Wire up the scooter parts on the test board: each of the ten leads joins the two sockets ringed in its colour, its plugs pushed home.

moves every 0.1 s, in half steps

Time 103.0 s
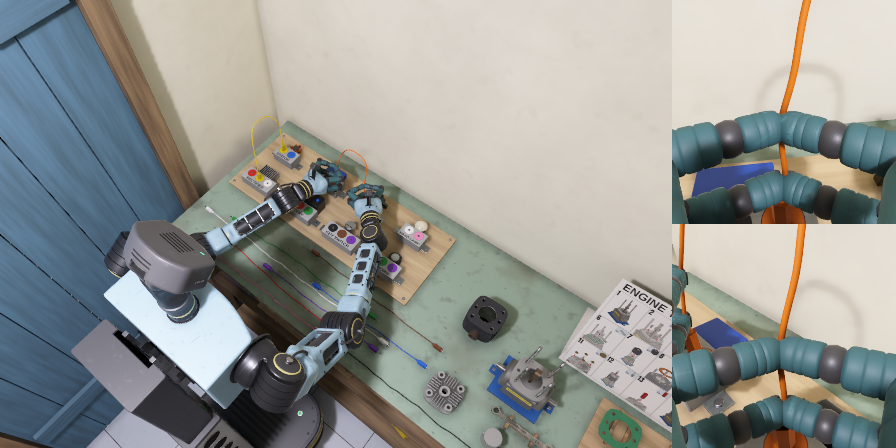C558 R511822487491520597600500510000t519493608i519504608m481504609r481494609e493800362 L491821505572520567568500427000t519504610i519493610m481495610r481504610e388814427

R504524500t500516485i500479475m500477472r500523472 L503524501
R504528503t500514487i500480478m500478475r500522476 L505526504
R501528506t500513489i500482481m500480478r500520479 L504528507
R500524504t500512491i500484484m500482482r500518482
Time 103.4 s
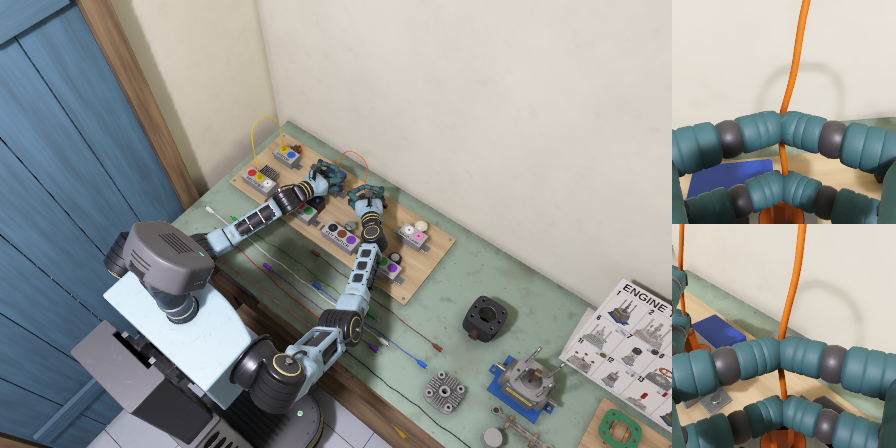C558 R511823487491520597600500510000t519493608i519504608m481504609r481494609e492799363 L491823505572520567568500427000t519504610i519493610m481495610r481504610e388814426

R500524500t500510493i500486487m500484485r500516485 L500522504
Rt500508494i500488489m500486487r500514488
Rt500507495i500490492m500488490r500511491
Rt500505497i500493495m500491493r500509494
Rt500503499i500496497m500494496r500506496
Ri500497497m500494496r500505497
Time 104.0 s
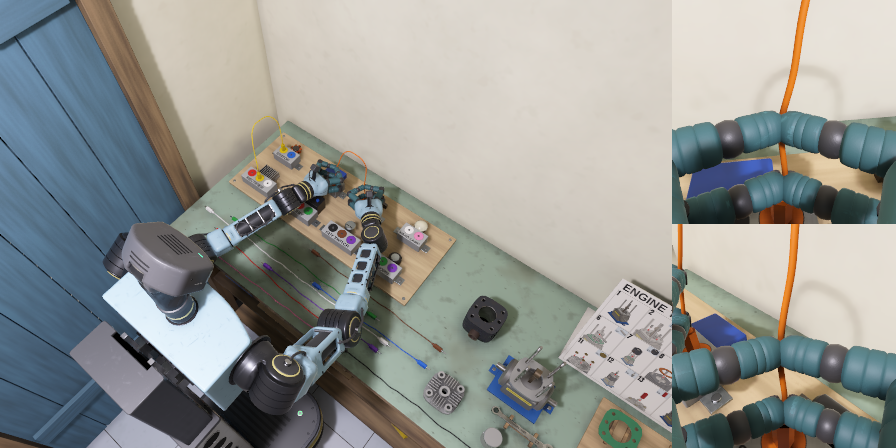C558 R511823487491520597600500510000t519493609i519505609m481506610r481494609e492799363 L491823505572520567568500427000t519504610i519493610m481495610r481504610e389814426

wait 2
Rt500502498
R501516502 L500518504
R500508500 L499508503
R498500501 L499500503
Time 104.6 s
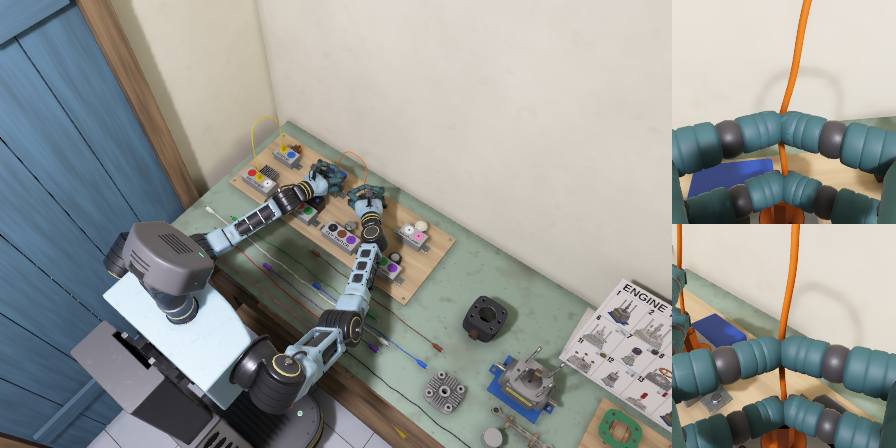C558 R511823487491521597600500510000t519493609i519505609m481506610r481494609e492800363 L491823505572520567568500427000t519504610i519493610m481495610r481504610e388814426

R497496499 L500496500
R496494497 L500494500
R496492497i500495497r500506497 L499494498
Rt500503498m500493495r500507496 L499494498
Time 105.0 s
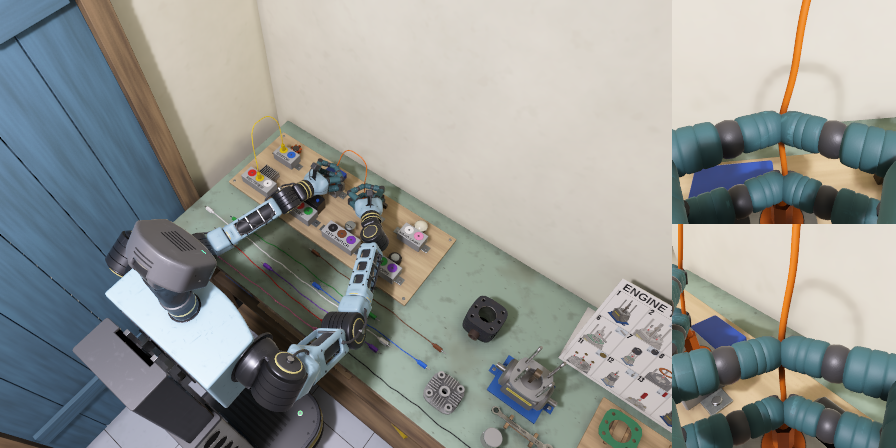C558 R511822487491521597600500509000t519493608i519505609m481506610r481494609e493800361 L491822505571521567568500427000t519504610i519493610m481495610r481504610e388815427

Rt500504498i500494496m500492494r500507495
Rr500508495
Rt500505497i500493495m500491493r500509494 L496496497
Ri500492494
Rt500505496m500490492r500510493
L499496498t500482480m500525467r500475468
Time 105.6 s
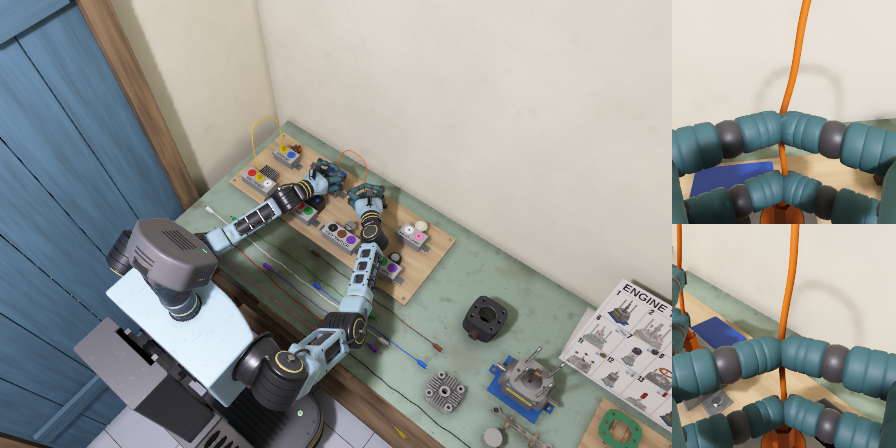C558 R511822487491521597600500510000t519493609i519505609m481506610r481494609e493801361 L491822505572521567568500427000t519504610i519493610m481495610r481504610e387815426

Rt500502497i500496495m500494494r500506495 Lt500488485i500520477m500520476r500481477
Rt500497499i500503498m500502497r500498498 Lt500500495i500506492m500506491r500495492
Rt500493501i500509500m500508499r500492500 Lt500509499i500494499m500493498r500508499
Rt500493501i500510501m500509499r500491500 Lt500510501i500491500m500490499r500510500
Ri500507501 Lt500510502i500490502m500490501r500511501
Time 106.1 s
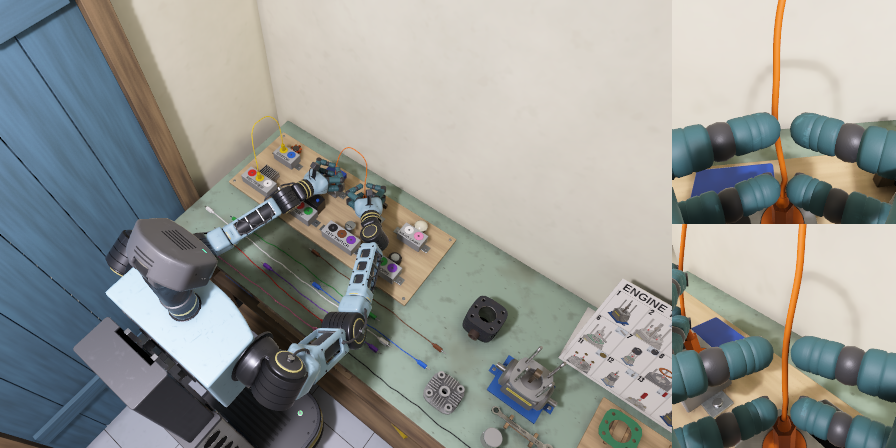C558 R511822487491521597600500510010t519487609i519513609m481512609r481487609e493801361 L491821505572521567568500427008t519512609i519489608m481489608r481511609e387815426

Rm500504501 Lt500504501i500495501m500494501r500506501
R498498496r500499500 Lm500498500r500502500
R498496492e509498495 L495498496
R499482476 L483484484m500501500
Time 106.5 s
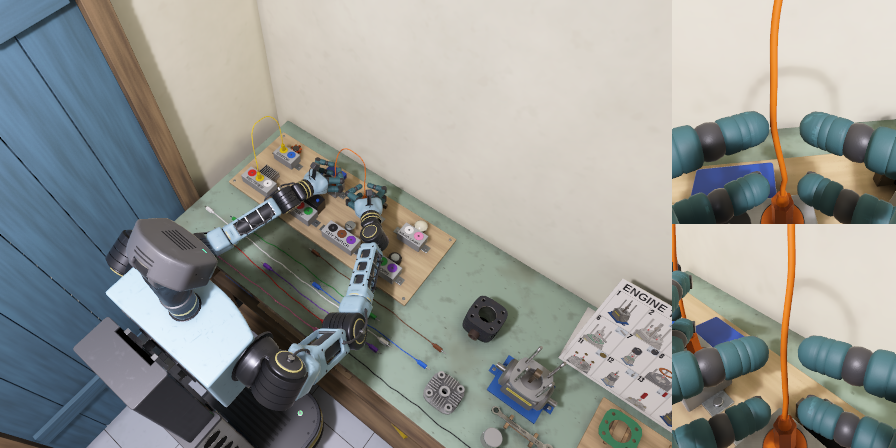C558 R511822487491521597600500510013t519485609i519514609m481515609r481485609e494801361 L491821505572521567568500427013t519515609i519485609m481485609r481515609e387815426

R497466456499498498500 L465468473e462510500
R485452438490488494500 L445454463496494502500e448516496
R469446428480476488500 L427448459491488505500e444516489
R451448420467466481500 L407448461483484507500
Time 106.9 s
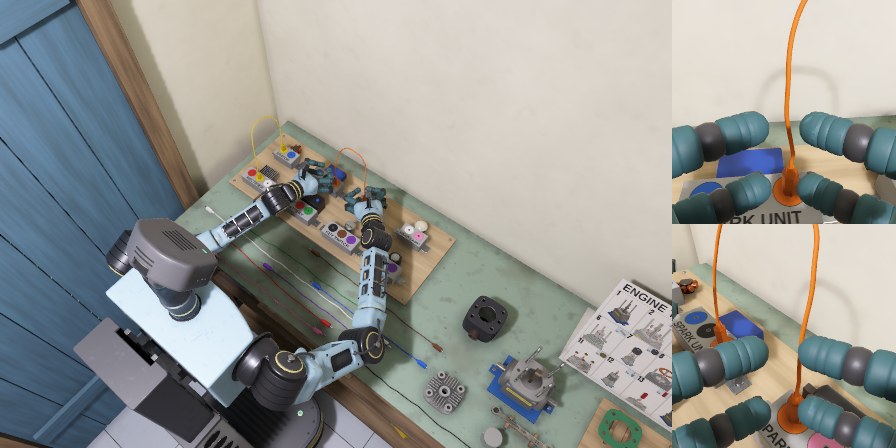C558 R509814477484528595598497517013t519485609i519514609m481515609r481485609e503801350 L481814499568524569571499430013t519515609i519485609m481486609r481515609e379817425

R437454414460458476500 L392452462480482508500
R422462408456456471500 L376458461478484509500
R410470401454454468500 L365464462479488511500
R402478395453458466500 L354472463481494515500e396494496
